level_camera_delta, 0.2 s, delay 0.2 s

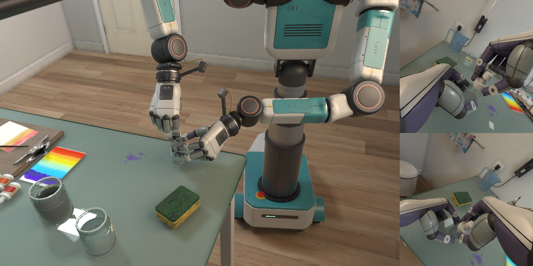R -94 535 711, 0 100 0, -11 0 -99, 20, tips 12 26 121, 24 61 122, 6 62 123, -8 30 75, -17 31 66. L -87 580 709, -94 34 10, 11 0 99, 29, tips 17 -21 123, 25 -65 123, 7 -65 123, -8 -29 64, -17 -31 57. Camera 637, -3 60 80, 100 5 0

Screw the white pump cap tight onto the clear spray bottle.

R497500502501550500483t511541479i497480493m500477488r500498494l501499493 L500501500500500500485t501460483i497519495m499520491r500500498l501500501
